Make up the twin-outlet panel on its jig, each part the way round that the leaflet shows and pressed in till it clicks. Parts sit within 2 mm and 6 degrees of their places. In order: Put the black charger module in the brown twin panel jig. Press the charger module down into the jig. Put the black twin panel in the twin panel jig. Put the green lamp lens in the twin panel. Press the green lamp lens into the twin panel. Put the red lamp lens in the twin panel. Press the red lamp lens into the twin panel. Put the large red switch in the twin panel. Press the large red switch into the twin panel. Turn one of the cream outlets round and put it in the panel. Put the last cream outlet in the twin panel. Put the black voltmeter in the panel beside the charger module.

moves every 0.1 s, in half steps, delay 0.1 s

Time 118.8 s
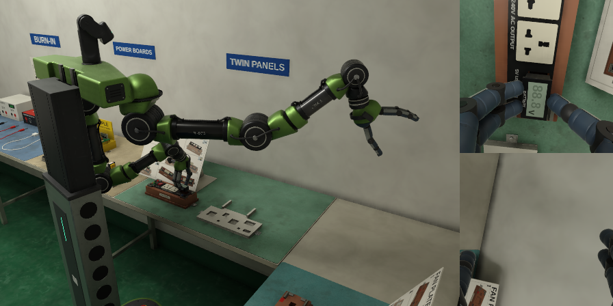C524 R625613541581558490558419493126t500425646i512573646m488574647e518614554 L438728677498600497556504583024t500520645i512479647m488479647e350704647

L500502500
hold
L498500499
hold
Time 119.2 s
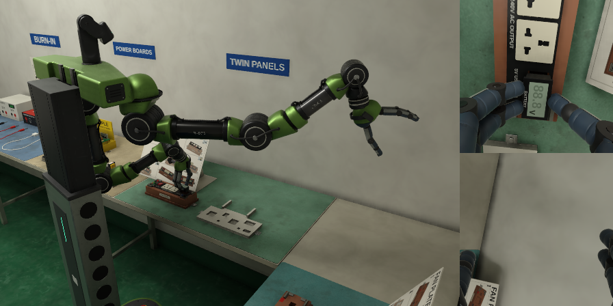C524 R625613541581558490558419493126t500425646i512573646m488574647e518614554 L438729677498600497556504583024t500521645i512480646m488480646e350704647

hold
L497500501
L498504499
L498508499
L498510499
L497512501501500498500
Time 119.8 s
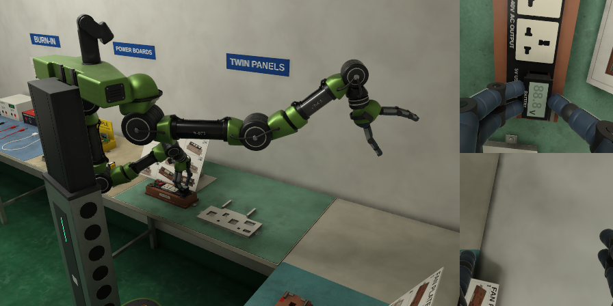C524 R625613541581558490558419493126t500425646i512573646m488574647e518614554 L438729677498600497556504583024t500521645i512480646m488480646e350704647

L497512501
L496514500
L498514499
L498514499
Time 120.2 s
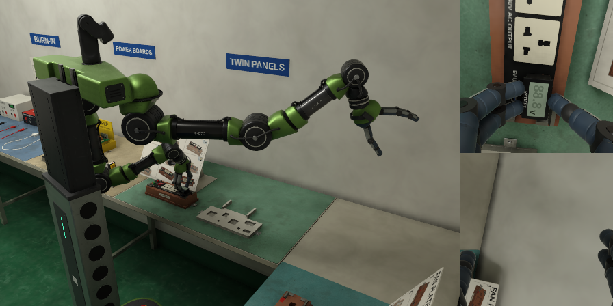C524 R625613541581558490558419493126t500425646i512573646m488574647e518614554 L438732677498600497556503583024t500521645i512480646m488480646e349704647

L497510501
L497506501
hold
hold
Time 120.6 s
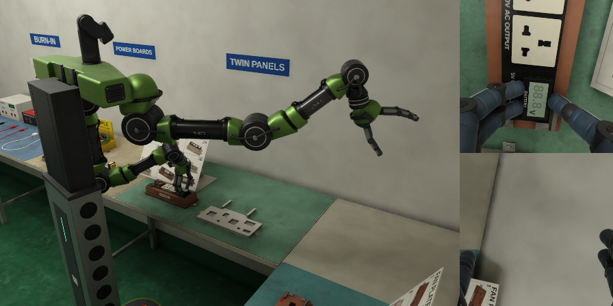C524 R625613541581558490558419493126t500425646i512573646m488574647e518614554 L438734677498600497556503583024t500521645i512480646m488480646e348704647

hold
Lt500493498i500506498m500506498
Lt500499500i500501500m500501500
Lt500501500i500499500m500499500
Lt500503500i500497500m500497500
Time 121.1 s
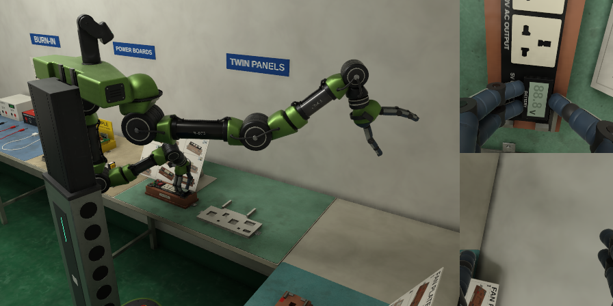C524 R625613541581558490558419493126t500425646i512573646m488574647e518614554 L438734677498600497556503583027t500523646i512478646m488478647e348704647

Li500497500m500497500
hold
Lt500502500i500499500
hold
L497494501
L497482501
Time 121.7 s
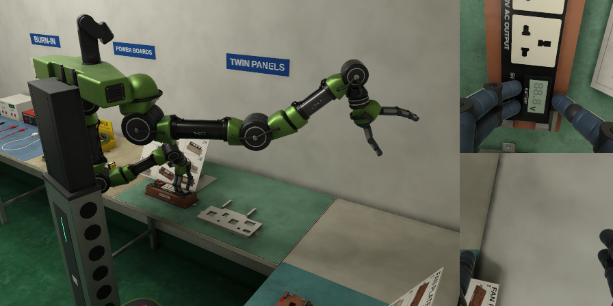C524 R625613541581558490558419493126t500425646i512573646m488574647e518614554 L438734677498600497556503583032t500525646i512476646m488476647e348704647

L498474504505500496500
L504478509516500491500
L509486516526500485500i500499500
L511492522532500479500
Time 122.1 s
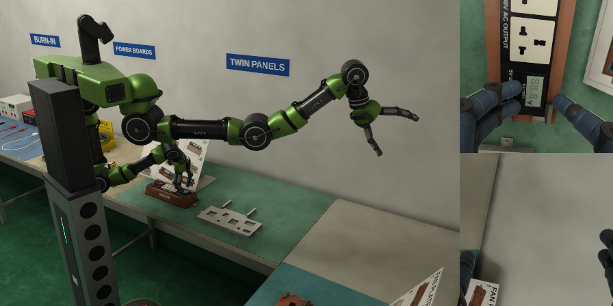C524 R625613541581558490558419493126t500425646i512573646m488574647e518614554 L439730679503600504556495583033t500526646i512476646m488476647e347704646

L510496519528500481500
L505504512518500487500
L502514505
L499520502504500497500
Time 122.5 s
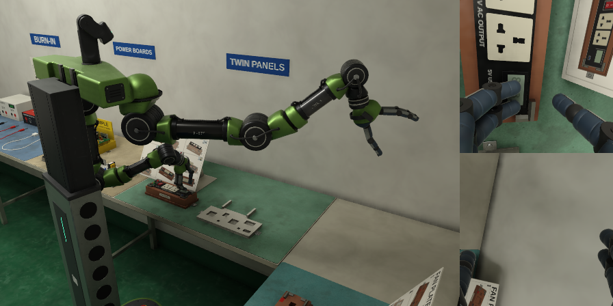C524 R625613541581558490558419493126t500425646i512573646m488574647e518614554 L441731681511598517555480581033t500526646i512475646m488476647e342703646

L497524501
L496522500
L496524500
Li500498502m500497502
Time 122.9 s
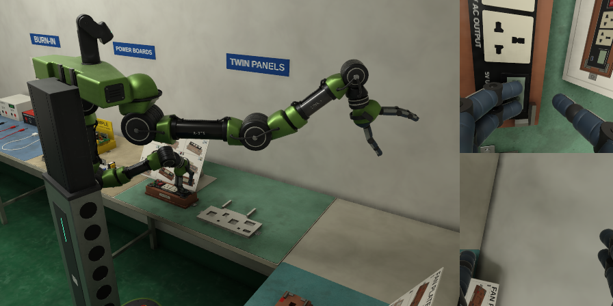C524 R625613540581558490558419492126t500425646i512573646m488574647e518614554 L441732681512598517555479581030t500526646i512478645m488479645e342703646

L498512504i500496503
L498496504m500494503
L498486504i500495503
Li500495502m500494502
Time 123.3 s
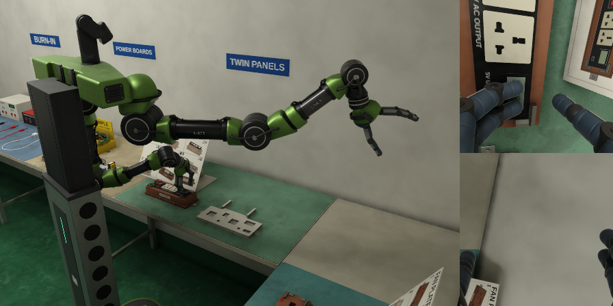C524 R625613541581558490558419493126t500425646i512573646m488574647e518614555 L441732681512598517555479581031t500526646i512477646m488477646e342703646

Lm500495501
Li500500499m500500499
L496496498i500502499m500502499
Lm500503499
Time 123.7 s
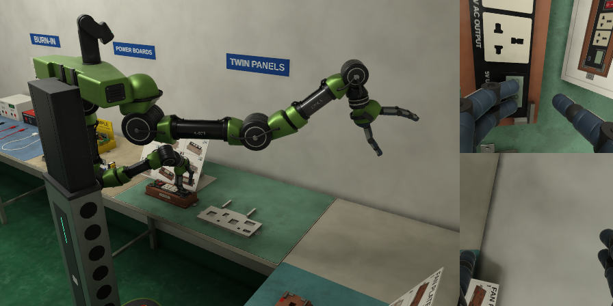C524 R625613541581558490558419493126t500425646i512573646m488574647e518614554 L441731681512598518555479581035t500526646i512475647m488474647e342703646

L499496502t500503500i500497500m500498500
L498474499499502497500t500512500i500489500m500489500
L497446496499504493500t500518500i500482500m500482500
L493420483501508482500m500485500
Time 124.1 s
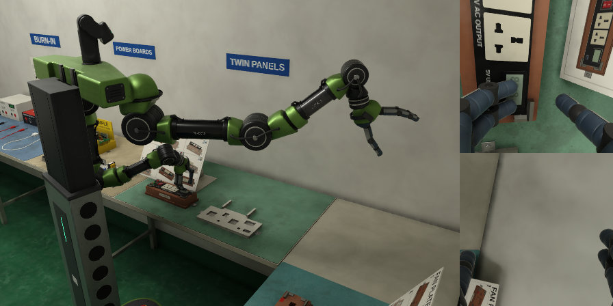C524 R625613541581558490558419493126t500425646i512573646m488574647e518614554 L441727681513598517555478581052t500536646i512466647m488466647e342703646

L491410466500512470500
L489418444499516463500
L489434428496518461500
L489456407491520466500
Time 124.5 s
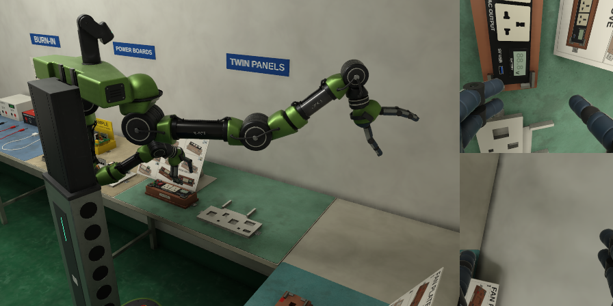C524 R625613541581558490558419493126t500425646i512573646m488574647e518614554 L440713673533593515557468576070t500544646i512457647m488457647e333702646

L489472394488522473500
L492486382484522484500
L492494377481522492500
L493498380484520500500
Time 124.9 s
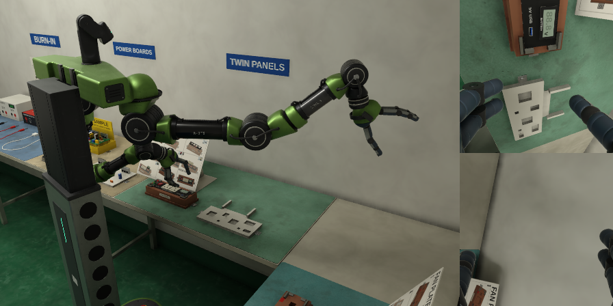C524 R625613541581558490558419493126t500425646i512573646m488574647e518614554 L439709656544590504561466572070t500544646i512457647m488457647e325700649

L490500388489518503500
L493500408494514503500
L493500430
L495500459
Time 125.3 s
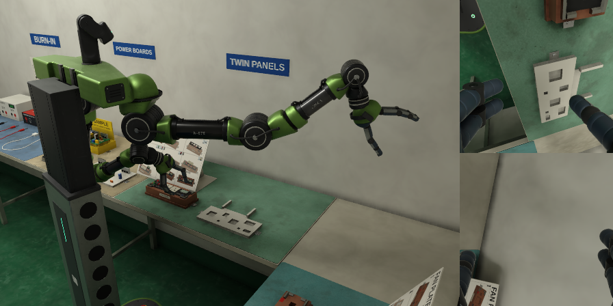C524 R625613541581558490558419493126t500425646i512573646m488574647e518614554 L438709637543590495568471567070t500544646i512457647m488457647e328701655

L495500479500502500500
hold
hold
hold
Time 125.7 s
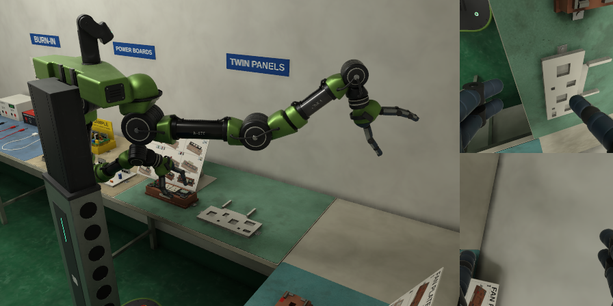C524 R625613541581558490558419493126t500425646i512573646m488574647e518614554 L437709634543590494569471567070t500544646i512457647m488457647e329701656

hold
hold
hold
hold
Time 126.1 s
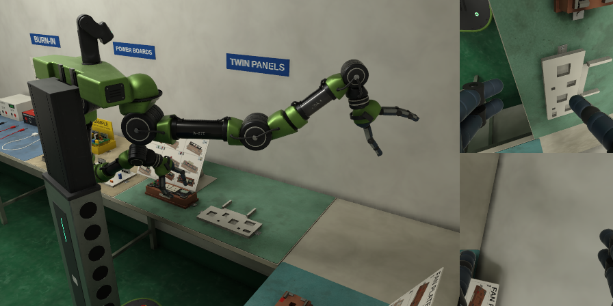C524 R625613541581558490558419493126t500425646i512573646m488574647e518614554 L437709634543590494569471567070t500544646i512457647m488457647e329701656

hold
hold
hold
hold
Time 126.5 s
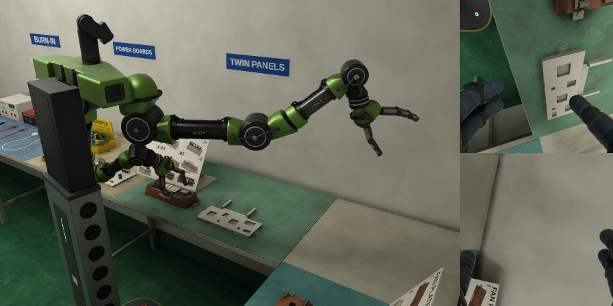C524 R625613541581558490558419493126t500425646i512573646m488574647e518614554 L437709634543590494569471567070t500544646i512457647m488457647e329701656

done
